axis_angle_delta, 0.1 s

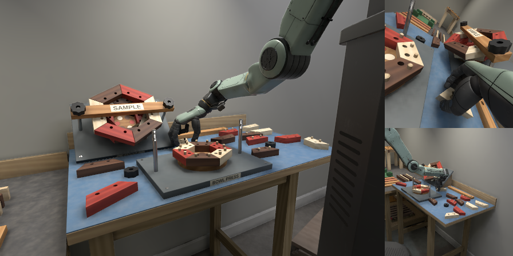R 475 429 25, -4 12 -99, -29 95 13, 37, tips 19 26 149, 30 79 149, 8 87 150, -13 50 71. Base. Camera -355 251 281, 96 17 -22, 17 -99 -1

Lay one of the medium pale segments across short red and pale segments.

position: 0.4 -1.0 0.0; rotation: 0.00 0.00 -1.00 3.5; gripper: 2.3; thumb: -0.1 0.3 0.0; index: 0.1 0.2 0.0; middle: 0.0 -0.4 -0.1; ring: 0.0 0.0 0.1
